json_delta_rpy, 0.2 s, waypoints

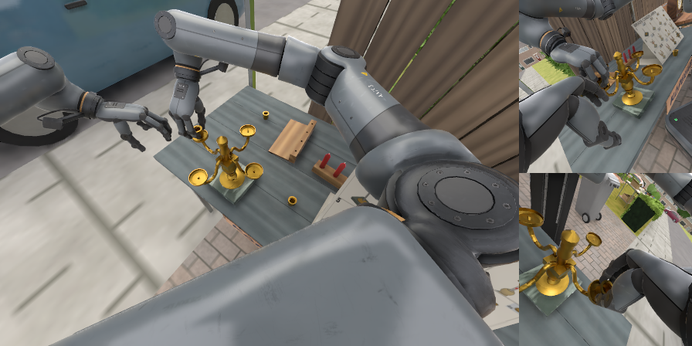R 542 -3 210, -2 -3 -100, -71 71 -1, 21, tips 17 28 124, 25 65 125, 6 66 125, -13 40 64. L 553 128 205, -26 -19 -95, 0 98 -20, 67, tips 17 -5 124, 27 -88 125, 6 -88 125, -13 -41 67. Base. Head -23 59. Camera 113 -26 599, 47 -20 -86, -39 -92 0

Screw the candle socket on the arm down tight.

{"right": {"position": {"x": 0.1, "y": 0.2, "z": 0.1}, "rotation": {"roll": -0.2, "pitch": -0.5, "yaw": -12.5}, "grip": 0.06, "thumb": {"thumb_x": 0.1, "thumb_y": 7.6, "thumb_z": -1.6}, "index": {"index_x": 0.0, "index_y": -2.6, "index_z": -0.7}, "middle": {"middle_x": 0.0, "middle_y": -4.2, "middle_z": -1.5}, "ring": {"ring_x": 0.0, "ring_y": 0.0, "ring_z": -2.1}}, "left": {"position": {"x": 0.0, "y": -0.1, "z": 0.0}, "thumb": {"thumb_x": 0.3, "thumb_y": 0.0, "thumb_z": 0.0}, "index": {"index_x": -0.3, "index_y": -0.2, "index_z": 0.0}, "middle": {"middle_x": 0.0, "middle_y": 0.1, "middle_z": 0.0}, "ring": {"ring_x": 0.0, "ring_y": 0.0, "ring_z": 0.1}}}
